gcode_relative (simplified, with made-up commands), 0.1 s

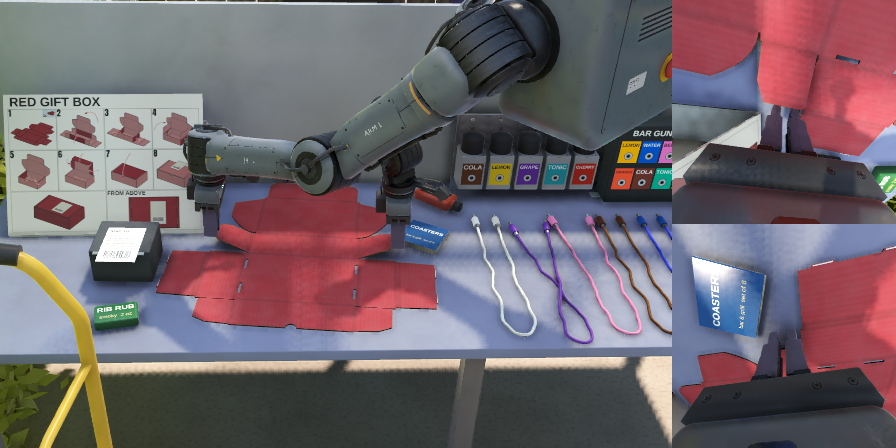R 321 71 40, -1 -6 -100, -68 73 -4, 12. L 608 339 44, 6 0 -100, -71 71 -4, 12. Base. Camera -583 1120 997, 60 -58 -56, -68 -73 2

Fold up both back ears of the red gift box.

T1 G91 G1 X6.2 Y5.9 Z8.9 A0.2 B0.2 C-0.1 S11.6
T2 G91 G1 X-5.8 Y-6.3 Z9.8 A0.0 B0.1 C-0.2 S12.0
